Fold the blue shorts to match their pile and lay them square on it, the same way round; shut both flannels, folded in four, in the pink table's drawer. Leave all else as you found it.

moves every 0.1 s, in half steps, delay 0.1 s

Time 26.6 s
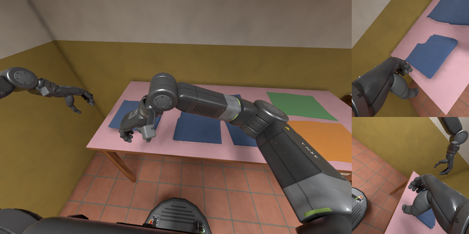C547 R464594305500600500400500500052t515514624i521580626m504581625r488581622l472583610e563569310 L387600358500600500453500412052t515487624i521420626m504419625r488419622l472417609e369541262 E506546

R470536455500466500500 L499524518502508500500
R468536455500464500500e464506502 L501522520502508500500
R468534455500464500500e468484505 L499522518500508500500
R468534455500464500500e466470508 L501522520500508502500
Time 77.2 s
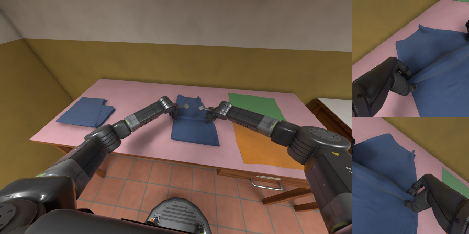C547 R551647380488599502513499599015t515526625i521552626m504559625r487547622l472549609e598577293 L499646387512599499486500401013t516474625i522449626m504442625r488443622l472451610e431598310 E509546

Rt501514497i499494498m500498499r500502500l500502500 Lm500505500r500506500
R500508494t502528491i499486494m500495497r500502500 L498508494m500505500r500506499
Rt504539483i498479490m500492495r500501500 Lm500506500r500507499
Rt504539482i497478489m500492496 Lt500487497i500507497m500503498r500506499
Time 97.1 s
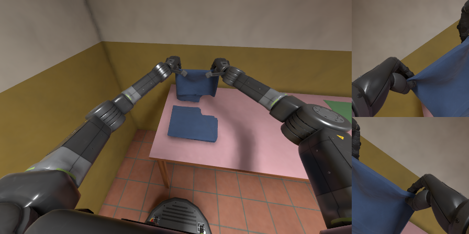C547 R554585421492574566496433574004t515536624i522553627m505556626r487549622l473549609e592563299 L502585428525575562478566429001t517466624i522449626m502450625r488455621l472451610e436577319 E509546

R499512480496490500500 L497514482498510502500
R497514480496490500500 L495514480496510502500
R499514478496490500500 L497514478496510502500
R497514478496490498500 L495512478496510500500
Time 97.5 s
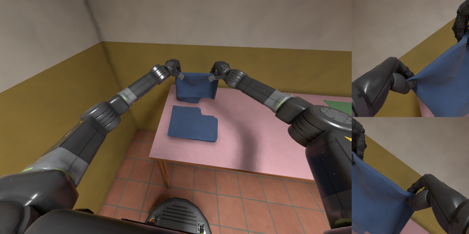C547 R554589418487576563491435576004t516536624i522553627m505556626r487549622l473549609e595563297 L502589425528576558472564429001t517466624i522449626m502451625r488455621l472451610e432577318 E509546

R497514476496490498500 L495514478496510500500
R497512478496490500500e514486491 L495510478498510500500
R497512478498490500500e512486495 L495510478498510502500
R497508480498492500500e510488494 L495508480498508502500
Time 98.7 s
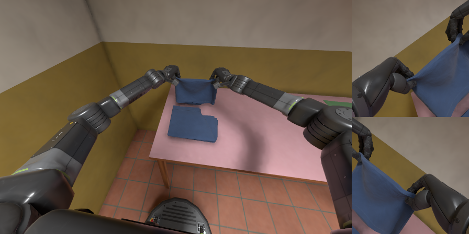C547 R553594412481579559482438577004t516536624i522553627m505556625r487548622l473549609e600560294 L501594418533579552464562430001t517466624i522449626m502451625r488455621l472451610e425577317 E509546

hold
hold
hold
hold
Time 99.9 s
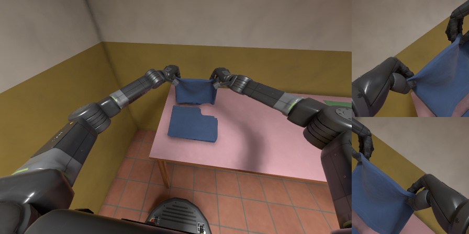C547 R553594412481579559482438577004t516536624i522553627m505556625r487548622l473549609e600560294 L501594419533579552464562430001t517466624i522449626m502451625r488455621l472451610e425577317 E509546

R500502490 L500502490
R499508484502502500500 L499508482
R499512478 L499512478502498500500
R497516474502504500500 L499516474
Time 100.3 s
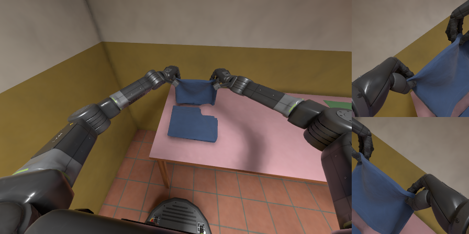C547 R553596409482578559483438577004t516536624i522553627m505556625r487548622l473549609e602564293 L501596416533579553465562430001t517466624i522449626m502451625r488455621l472451610e424580316 E509546

R499514472 L497514472502496500500e487526489
R497516470502504500500 L497514470
R497514470502504500500 L495514468502498498500
R495512468 L495512468502498498500
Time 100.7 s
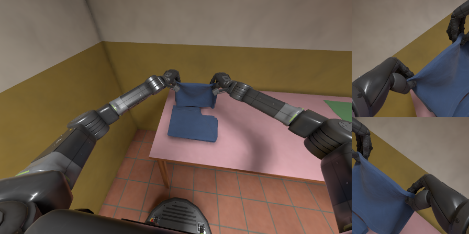C547 R553599405483578561485437576004t516536624i522553627m505556625r487548622l473549609e605571289 L501598411532578554466562430001t517466624i522449626m502451625r488455621l472451610e421585313 E509546

R493510468502502500500 L492514466502498498500
R493510468504502500500 L493510468502498500500
R492510466504502500500 L492510466504498500500
R492510466502502500500 L492510466504498498500
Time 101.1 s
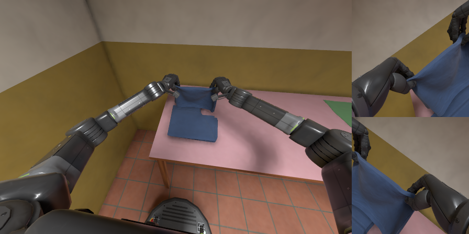C547 R552601399484577562486436576004t516536624i522553627m505556625r487548622l473549609e608577285 L500601405531577556468564430001t517466624i522449626m502451625r488455621l472451610e418592309 E509546

R492510466502504500500 L492512466502498498500
R491512468 L493512468502496498500
R493510468504502502500 L493512468
R495512470504502502500 L495512468502498500500
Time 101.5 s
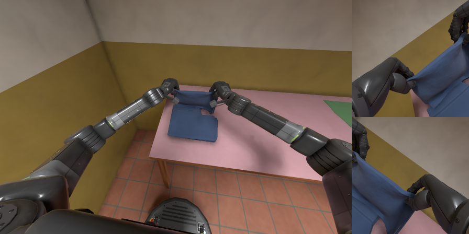C547 R551604393485576563488435575004t516536624i522553627m505556625r487549622l473549609e610582281 L499604399531575558470565431001t517466624i522449626m502451625r488455621l472451610e416597304 E509546

R495514470504504500500e505520482 L495512470504496500500
R495516470 L495514470
R495516470502504500500 L495516470502496498500
R495516470502504500500 L495516470502496498500
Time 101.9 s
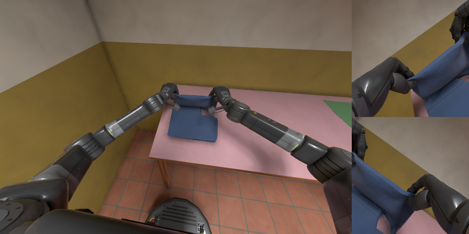C547 R550608387486574565490433574004t516536624i522553627m505556626r487549622l473549609e612586277 L499608394530574560471567431001t517466624i522449626m502451625r488455621l472451610e415603300 E509546

R495516470504504500500 L497516470504498498500e493522478
R495516470504502500500 L495516470504498500500e493520480
R495518470504504500500 L495516470504496500500e495522478
R495518472 L497518470502496498500
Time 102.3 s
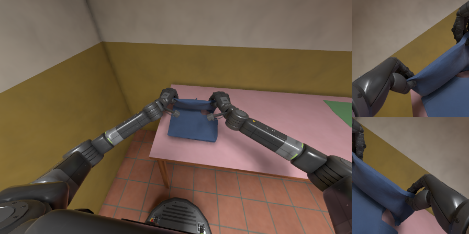C547 R550612381488573568492431572004t516536624i522553627m505556626r487549622l473549609e612591273 L498611387529573562474569432001t517466624i522449626m502451625r488455621l472451610e414607295 E509546

R495518472504504500500 L497520472502496498500
R495518472 L497520472
R497520472504504500500 L495520472504496500500
R497520472 L495520472
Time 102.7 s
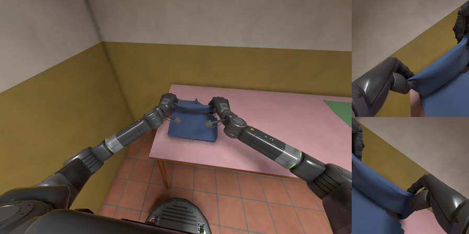C547 R549615376489571569494430571004t516536624i522553627m505556626r487549622l473549609e612596269 L498615383528572564476569432001t517466624i522449626m502451625r488455621l472451610e414612290 E509546

R497520472502504500500 L497522472504496498500
R497518476502504502500 L497520476
R497516480504504500500 L497516478502498498500
R497514484 L497510484502498500500
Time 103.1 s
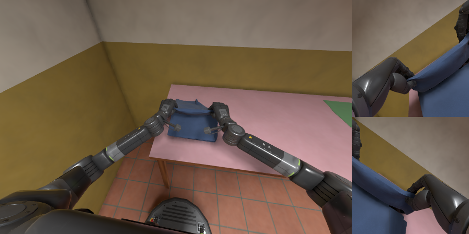C547 R549620372491570571496429570004t516536624i522553627m505556626r487549622l473549609e612600266 L497620378527570566478571433001t517466624i522449626m502451625r488455621l472451610e415617285 E509546

R497510488 L499508488502498500500
hold
hold
L498498498
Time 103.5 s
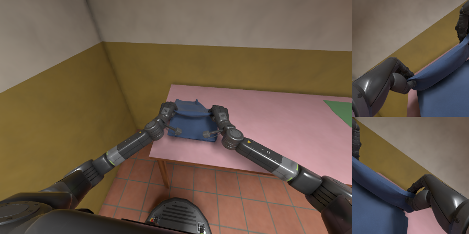C547 R549622370492570571496428570004t516536624i522553627m505556626r487549622l473549609e611601264 L497622377526570567479572434001t517466624i522449626m502451625r488455621l472451610e415618283 E509546

hold
R500496496
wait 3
R498500494e502498500 L498498494
R498502492502502500500e502500498 L498502492
R497506488 L497506488500498500500
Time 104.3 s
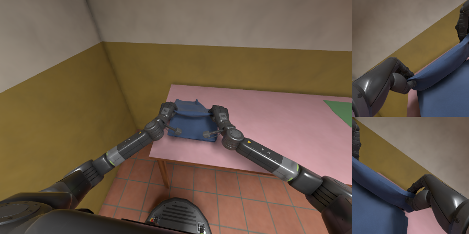C547 R549622369492569572496428569004t516536624i522553627m505556626r487549622l473549609e612601264 L497622376526570567479572434001t517466624i522449626m502451625r488455621l472451610e415619282 E509546

R497508484500502502500 L497508484500496498500
R497510478500504502500 L497510478502496498500
R497510476502504500500 L497510476502496500500
R495512476502504500500 L497512476502496500500
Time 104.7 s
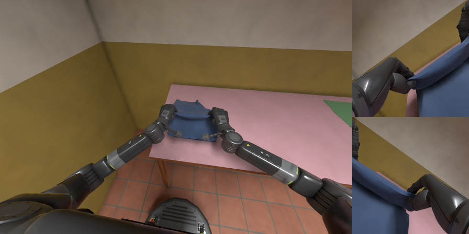C547 R549624366493569572498428569004t516536624i522553627m505556626r487549622l473549609e612603262 L497624373525569568481572434001t517466624i522449626m502451625r488455621l472451610e416621278 E509546

R495512476 L497512478
R495512476502504500500 L497512476500496500500e499508480
R497512476 L497512476500496500500e499508480
R495510476502504500500 L497512474502496498500e499510478
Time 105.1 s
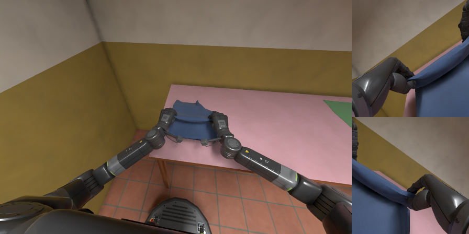C547 R548628361495568573500427568004t515536624i522553627m505556626r487549622l473549609e611606259 L497628368523569569482572433001t517466624i522449626m502451625r488455621l472451610e416624274 E509546

R497510476500504500500 L495512476e499512476
R495510474500504500500 L495510476502496500500
R495510476 L495508476
R495510476502504500500 L497508474502496500500
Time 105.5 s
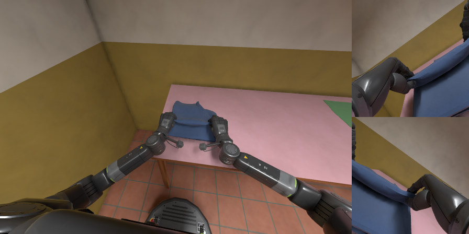C547 R548630357497568573502427568004t515536624i522553627m505556626r487549622l473549609e611608256 L496630364522568570484573434001t517466624i522449626m502450625r488455621l472451610e417626269 E509546

R495510474 L497510474
R495508474502504500500 L497510474
R497508474 L495508474500498500500
R497508478502502500500 L495506476502496500500
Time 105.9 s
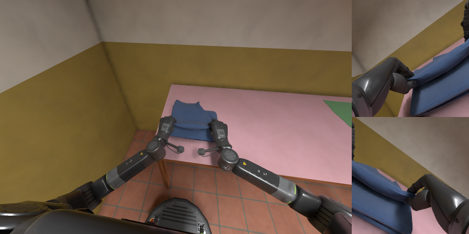C547 R547632353498567574503426567004t515536624i522553627m505556626r487549622l473549609e610610253 L496632360521567571485574434001t517466624i522449626m502450625r488455621l472451610e417628264 E509546

R497506480e502502492 L497506480
R495504484500502500500e502500496 L497506484
R498502490 L497504488500498500500
R498500494
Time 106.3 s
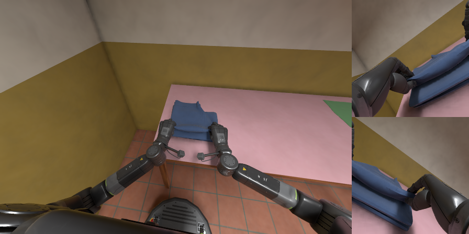C547 R547633349499567574504426567004t515536624i522553627m505556626r487549622l473549609e611610251 L495634356520567572487574434001t517466624i522449626m502450625r488455621l472451610e417629261 E509546

hold
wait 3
R500500500
R500500502 L498500502
hold
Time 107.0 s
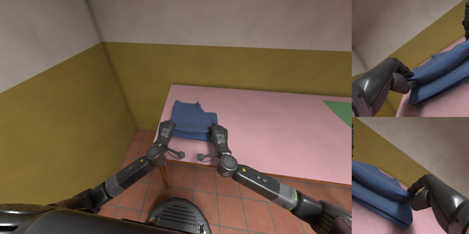C547 R547634349499567574504426567004t515536624i522553627m505556626r487549622l473549609e611610251 L495634356519567572487574434001t517466624i522449626m502450625r488455621l472451610e418629261 E509546

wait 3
R500500500 L500500498
R498502498
L500502498
R500502496 L498502496
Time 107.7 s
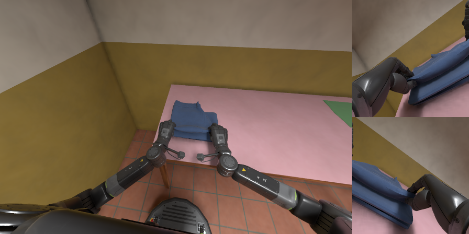C547 R547634349499567574504426567004t515536624i522553627m505556626r487549622l473549609e610610251 L495634356519567572487574434001t517466624i522449626m502450625r488455621l472451610e418629260 E509546

R500504496 L498504494
R500506494502500498500 L498504494
R498506494 L500504494
R498504494 L500504494500500498500
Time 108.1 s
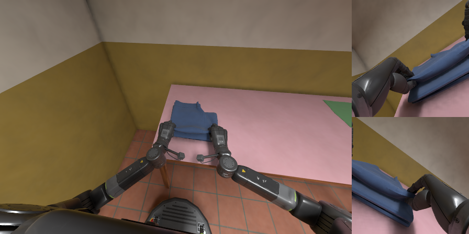C547 R547635348499566575504425566004t515536624i522553627m505556626r487549622l473549609e610611250 L495635355519567572487574434001t517466624i522449626m502450625r488455621l472451610e418629259 E509546

R500504494 L500506494
R500504494 L498506494
R500506494 L498504494
R498504494 L498504494
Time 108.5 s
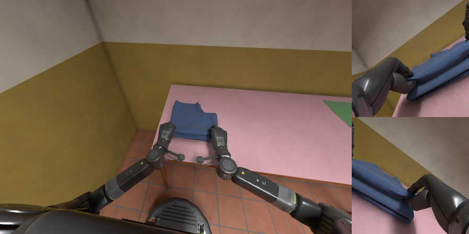C547 R547637347499566575504425566004t515536624i522553627m505556626r487549622l473549609e610611250 L495637354520567572487574434001t517466624i522449626m502450625r488455621l472451610e418630258 E509546

R498504496 L500504496
R498502496 L500502496
Le496498504
hold
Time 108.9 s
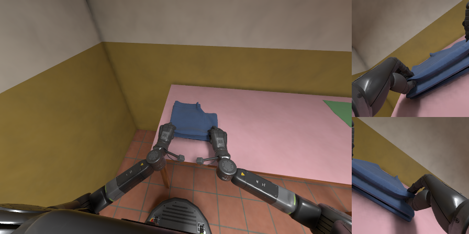C547 R547637346499566575504425566004t515536624i522553627m505556626r487549622l473549609e610612249 L495637353520567572487574434001t517466624i522449626m502450625r488455621l472451610e417630257 E509546

hold
R500498496 L498500496
R500498492 L498500494
R498498490 L498500492
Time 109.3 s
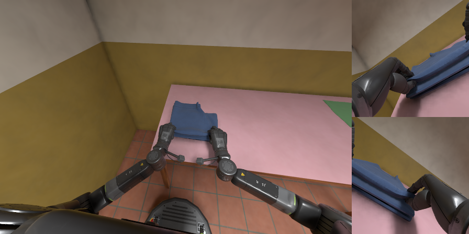C547 R547637346499566575504425566004t515536624i522553627m505556626r487549622l473549609e610612249 L495637353520567572487574434001t517466624i522449626m502450625r488455621l472451610e417630257 E509546

R498498490 L498498492
R498498490 L498498490
R498498490 L498498492
R498498490 L498498492
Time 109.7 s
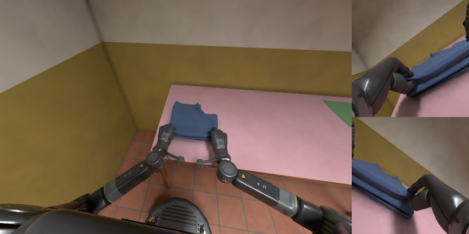C547 R547637344499566575504425566004t515536624i522553627m505556626r487549622l473549609e611612248 L495637351520567572487574434001t517466624i522449626m502450625r488455621l472451610e417630256 E509546

R498498490 L498498492
hold
hold
hold
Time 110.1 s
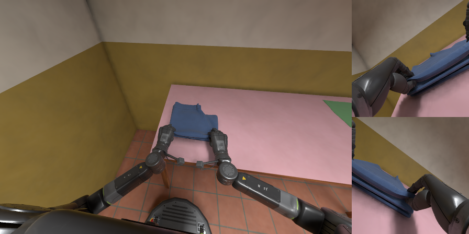C547 R546637343499566575504425566004t515536624i522553627m505556626r487549622l473549609e611612247 L495637350520567572487574434001t517466624i522449626m502450625r488455621l472451610e416630256 E509546

R500498500t504536483 Lt503462482
R500496502t503526489i497483492m499495496r500503500l498505501 L500496502t502472489i497514494m502504497r500496500l499495500
R500494502t501505498i499501498m499505499r500510500l498515501 L500494502t499493497i499495500m502491499r499483502l499488501
R500492504t500490500i500513499m499511499r501514500l499522501 L500494502t499508500i500485500m502484500r499480502l499478500
Rt501487501i501517500m500511500r501516499l501514500 L500494504t499511500i502484499m502484500r500486500l501484500
R502494502t501486501i500514499m500509501r501513499l501505499 L500494504t499513501i501486498m501488500r501491499l501492499
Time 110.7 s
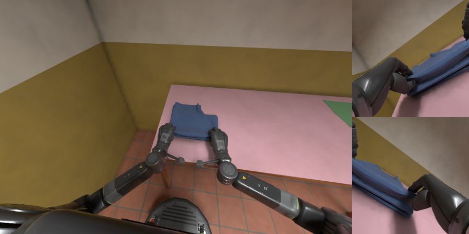C547 R546636343499566575504425566016t515532624i521562626m504564625r487561622l471567611e611612247 L495636350520567572487574434015t516468624i521439626m503438625r487438622l471434610e416630256 E509546

R500494502t500494500i500505499m500503500r500506499l501503499 L500494504t500506500i500494499m500495500r501494499l501497499
R500494504t500499500i500499499 L500494502t500501500i500499500m500499500r500496500
R500494504t500502500i500498500m500499500 L498494504i500502500m500501500
R500494504 L498494504i500502500
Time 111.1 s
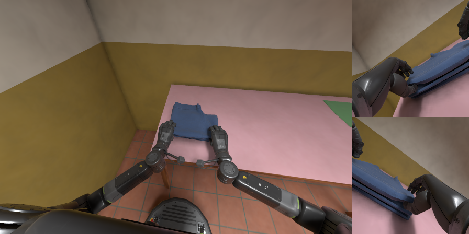C547 R547635344499566575504425566032t515523624i521570625m504569625r487570621l472571610e611611248 L495635351520567572487574434032t515477624i521430625m504430625r488431621l472429609e416630257 E509546

L500496502t500499500m500501500
hold
L500498500
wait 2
R498498494 L498498496
